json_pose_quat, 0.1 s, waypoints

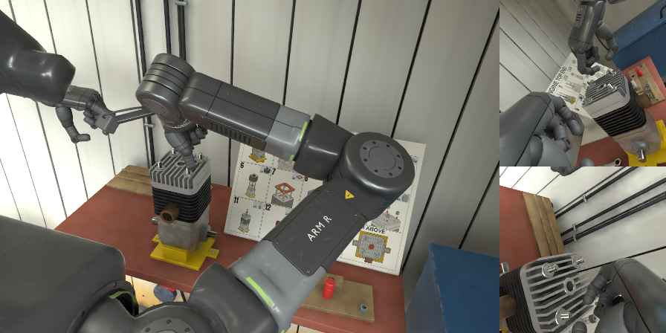R 457 -49 260, 18 -25 -95, 82 58 0, 11, tips 17 28 107, 17 66 108, 6 43 74, -10 41 63, -22 40 59. L 468 163 262, 11 -36 -93, -29 88 -38, 17, tips 17 -24 106, 17 -69 108, 6 -43 74, -10 -41 66, -22 -39 60. Base. Camera -108 -326 633, 82 23 -52, 30 -95 5
{"right": {"position": [0.457, -0.049, 0.260], "rotation": [0.138, 0.453, 0.878, -0.070], "gripper": 0.011, "thumb": [0.017, 0.028, 0.107], "index": [0.017, 0.066, 0.108], "middle": [0.006, 0.043, 0.074], "ring": [-0.010, 0.041, 0.063], "little": [-0.022, 0.040, 0.059]}, "left": {"position": [0.468, 0.163, 0.262], "rotation": [0.028, -0.155, 0.969, -0.190], "gripper": 0.017, "thumb": [0.017, -0.024, 0.106], "index": [0.017, -0.069, 0.108], "middle": [0.006, -0.043, 0.074], "ring": [-0.010, -0.041, 0.066], "little": [-0.022, -0.039, 0.060]}, "base": [0.000, 0.000, 0.000]}

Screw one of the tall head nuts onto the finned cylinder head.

{"right": {"position": [0.458, -0.049, 0.264], "gripper": 0.012, "thumb": [0.017, 0.027, 0.107], "index": [0.018, 0.066, 0.108], "middle": [0.006, 0.043, 0.072], "ring": [-0.010, 0.040, 0.066], "little": [-0.021, 0.039, 0.060]}, "left": {"position": [0.469, 0.163, 0.262], "ring": [-0.010, -0.040, 0.066], "little": [-0.021, -0.039, 0.060]}, "base": [0.000, 0.000, -0.001]}
